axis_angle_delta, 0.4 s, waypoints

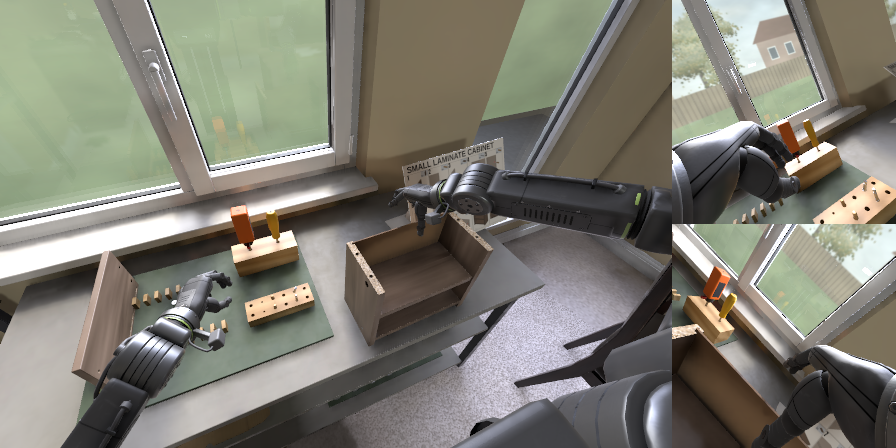R 525 -372 1018, 17 4 -98, 97 16 17, 81, tips 12 -11 103, 20 89 104, 5 90 105, -8 34 56, -18 33 50. L 512 57 967, 38 -43 -82, -89 9 -45, 18, tips 13 -25 104, 19 -56 105, 5 -56 105, -8 -34 55, -18 -33 50. Base. Head -22 44. Camera 129 -32 1474, 67 -27 -70, -37 -93 0

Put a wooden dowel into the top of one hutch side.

right position: 0.0 0.0 0.0; thumb: 0.0 0.0 0.0; index: 0.0 0.0 0.0; middle: 0.0 0.0 0.0; ring: 0.0 0.0 0.0; little: 0.0 0.0 0.0
left position: 2.2 -7.8 -8.8; rotation: 0.65 0.65 -0.39 26.0; gripper: 2.0; thumb: -0.1 0.2 0.0; index: 0.1 0.1 0.0; middle: 0.0 0.1 0.0; ring: 0.0 -0.1 0.0; little: 0.1 0.0 -0.1
base: 0.0 0.0 0.0
